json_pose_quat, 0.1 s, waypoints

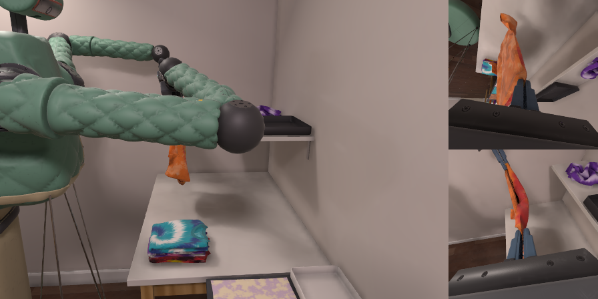R 510 279 1302, 15 78 -61, 99 -10 12, 4. L 512 557 1311, 33 -42 -84, 94 21 27, 3. Base. Camera 442 -1032 1472, 18 94 -27, 98 -19 2
{"right": {"position": [0.510, 0.279, 1.302], "rotation": [0.254, -0.646, -0.622, -0.362], "gripper": 0.004}, "left": {"position": [0.512, 0.557, 1.311], "rotation": [0.277, 0.628, 0.726, -0.053], "gripper": 0.003}, "base": [0.000, 0.000, 0.000]}

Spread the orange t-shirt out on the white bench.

{"right": {"position": [0.509, 0.282, 1.306], "rotation": [0.255, -0.646, -0.622, -0.362], "gripper": 0.006}, "left": {"position": [0.510, 0.565, 1.310], "rotation": [0.271, 0.649, 0.709, -0.052], "gripper": 0.000}, "base": [0.000, -0.001, 0.000]}
